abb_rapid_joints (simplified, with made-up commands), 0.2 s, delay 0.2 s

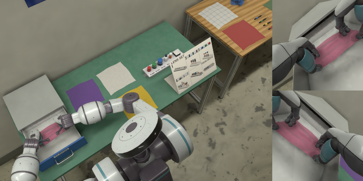R joints 85 3 -80 83 27 -77 66, 730 266 43, 0 0 -100, 97 23 0, 33, tips 22 31 153, 30 85 155, 6 85 154. L joints 74 72 -68 101 55 -44 34, 716 451 43, 0 1 -100, -100 9 0, 34, tips 21 -31 153, 30 -85 154, 6 -85 154. Torso joints 474. Base. Camera -260 201 1742, 46 -27 -85, -57 -82 -5
T_ROB_R: MoveAbsJ [85.0,3.1,-80.1,82.7,26.9,-77.1,65.6], v10, fine, tool0;
T_ROB_R: g_MoveTo 33.2;
T_ROB_R: Set_thumb [21.6,31.4,153.3];
T_ROB_R: Set_index [29.7,84.8,154.9];
T_ROB_R: Set_middle [5.6,85.1,154.1];
T_ROB_L: MoveAbsJ [74.1,71.8,-67.9,101.1,54.5,-44.1,34.3], v10, fine, tool0;
T_ROB_L: g_MoveTo 33.6;
T_ROB_L: Set_thumb [21.1,-30.9,153.3];
T_ROB_L: Set_index [29.8,-84.9,154.4];
T_ROB_L: Set_middle [5.6,-84.9,154.1];
Set_torso [474.3];
Set_base [0.0,0.0,0.0];

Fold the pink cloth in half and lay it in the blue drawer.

T_ROB_R: MoveAbsJ [84.8,2.9,-80.2,82.3,26.8,-76.9,65.5], v20, fine, tool0;
T_ROB_R: g_MoveTo 33.1;
T_ROB_R: Set_thumb [21.6,31.8,153.0];
T_ROB_R: Set_index [29.7,84.2,153.9];
T_ROB_R: Set_middle [5.6,85.4,154.2];
T_ROB_L: MoveAbsJ [73.8,71.5,-68.0,100.7,54.4,-43.8,34.2], v20, fine, tool0;
T_ROB_L: g_MoveTo 33.3;
T_ROB_L: Set_thumb [21.3,-30.7,153.2];
T_ROB_L: Set_index [30.1,-84.5,154.5];
T_ROB_L: Set_middle [5.6,-84.9,154.6];
Set_base [0.0,-0.2,0.0];
